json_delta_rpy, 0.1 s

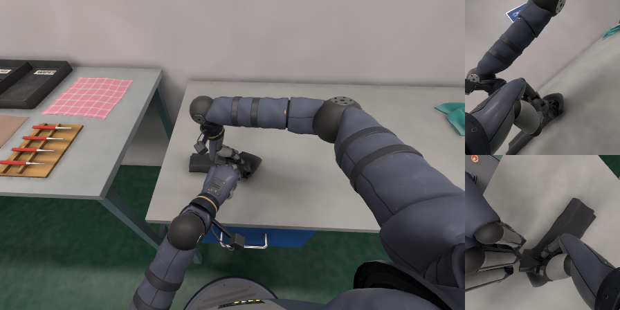R 498 -113 837, -25 -76 -60, 19 56 -80, 4, tips 16 33 126, 23 51 126, 4 53 125, -12 48 122, -28 49 110. L 421 -93 871, 50 -41 -76, -59 48 -65, 0, tips 21 -44 80, 18 -48 125, 6 -43 75, -10 -40 66, -22 -38 60. Base. Head -12 52. Camera 124 -15 1374, 60 -13 -79, -21 -98 0

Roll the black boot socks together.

{"right": {"grip": 0.00}}
